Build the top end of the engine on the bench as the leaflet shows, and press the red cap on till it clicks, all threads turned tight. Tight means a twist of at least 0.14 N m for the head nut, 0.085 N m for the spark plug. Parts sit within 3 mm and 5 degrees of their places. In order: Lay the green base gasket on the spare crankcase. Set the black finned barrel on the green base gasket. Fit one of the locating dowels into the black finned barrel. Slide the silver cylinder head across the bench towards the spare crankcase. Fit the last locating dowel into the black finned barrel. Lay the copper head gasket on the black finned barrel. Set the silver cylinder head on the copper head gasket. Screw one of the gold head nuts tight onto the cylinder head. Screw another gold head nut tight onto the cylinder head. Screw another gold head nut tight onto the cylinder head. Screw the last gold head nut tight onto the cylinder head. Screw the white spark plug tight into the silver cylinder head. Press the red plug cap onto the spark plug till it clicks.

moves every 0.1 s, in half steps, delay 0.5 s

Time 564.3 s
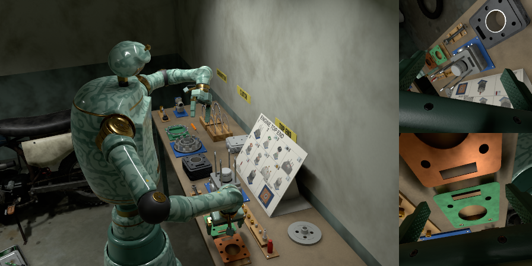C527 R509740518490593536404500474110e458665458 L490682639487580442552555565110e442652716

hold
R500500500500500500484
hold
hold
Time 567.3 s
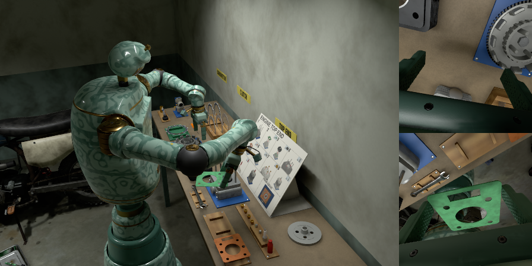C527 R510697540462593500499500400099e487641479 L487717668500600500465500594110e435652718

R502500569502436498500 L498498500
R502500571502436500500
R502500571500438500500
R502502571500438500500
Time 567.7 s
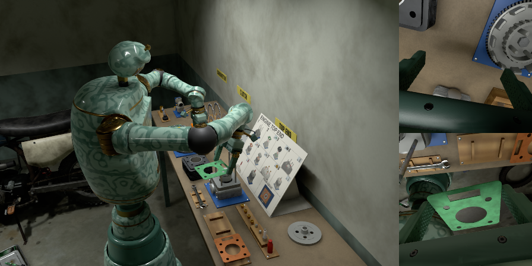C527 R510692553466592482547500412099e494632496 L487717669500600500465500594110e435652718

R504502573502436500500
R504502573502436498500
R504502573502436498500
R504500571502438500500
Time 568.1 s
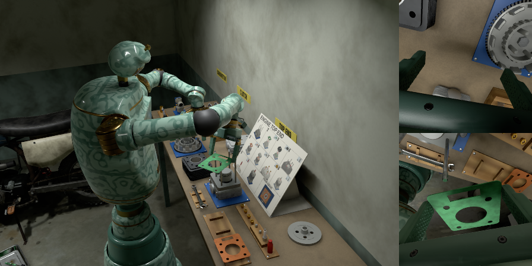C527 R511692568479593469583500445099e497627515 L487717669500600500465500594110e435652718

R502500563502446500500
R502500549500460500500
R501500526500478500500
hold
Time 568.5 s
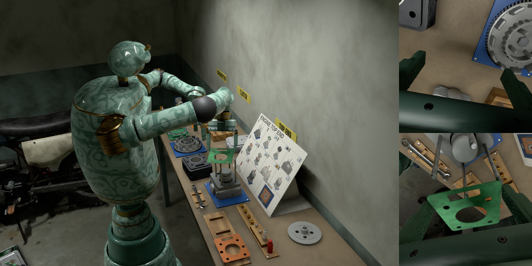C527 R512693584497593462600500491099e496624534 L487717669500600500465500594110e435652718

hold
hold
hold
hold
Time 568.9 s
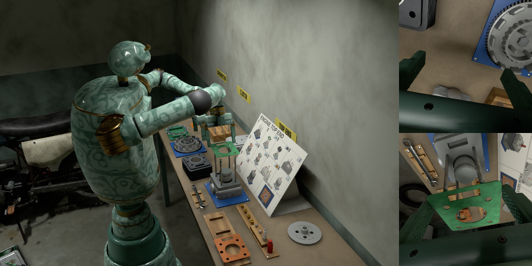C527 R512693597510593463596500526099e492622547 L487717669500600500465500594110e435652718

hold
R498498498
hold
hold
hold
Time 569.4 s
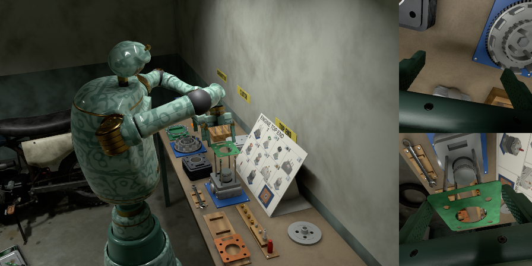C527 R512693597510593464596500528099e492622548 L487717669500600500465500594110e435652718

R498510498
R496520499502498498500
R496522499
R496522499
R498528498
R500538498 L500500500
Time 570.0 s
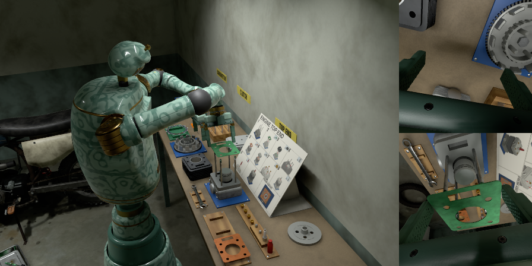C527 R512693597510593464596500527099e492622548 L487717669500600500465500594110e435652718

R500550500
R500558500500500500500
R500562498e503550505
R498562500
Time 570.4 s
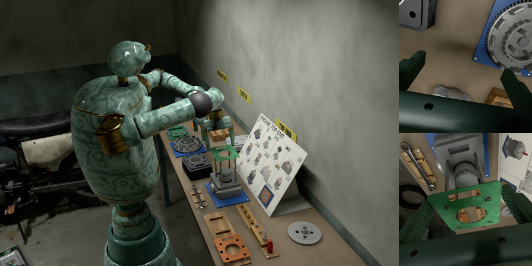C527 R511698597511593465596499528099e493625547 L487717669500600500465500594110e435652718

R500562500
R500560498
R498548498
R500536500
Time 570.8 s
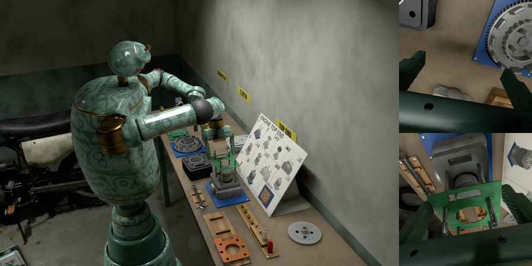C527 R511710597511593464596499528099e493632549 L487717669500600500465500594110e435652718

R500526500
R498518500
R500510498
R500502498
